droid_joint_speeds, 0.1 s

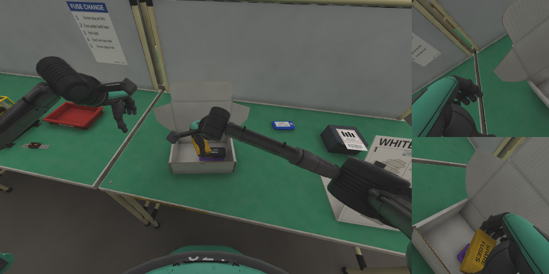R joints 51 26 -67 108 27 -79 51, 457 27 130, 0 0 -100, 94 35 -1, 75, tips 15 3 125, 21 93 125, 4 93 125, -12 93 121, -27 90 109. L joints 36 58 -28 124 44 -86 44, 475 249 238, 0 2 -100, -100 -3 -1, 68, tips 15 -6 124, 21 -88 125, 4 -88 125, -12 -88 122, -28 -89 109. Torso joints 324. Base. Head 0 46. Camera 103 0 578, 66 0 -75, 0 -100 0

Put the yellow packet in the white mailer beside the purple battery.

[0.05, -0.65, -0.05, -0.58, -0.45, -0.40, 0.61, 0.37, 0.000, 0.000, 0.000, 0.000, 0.000, 0.000, 0.000, 0.000, 0.000, 0.000, 0.000, 0.000, 0.000, 0.000, 0.000, 0.00, 0.00, 0.00, 0.00, 0.00, 0.00, 0.00, 0.30, 0.000, 0.000, 0.000, 0.000, 0.000, 0.000, 0.000, 0.000, 0.000, 0.000, 0.000, 0.000, 0.000, 0.000, 0.000, 0.000, 0.000, 0.000, 0.00, 0.00, 0.00]
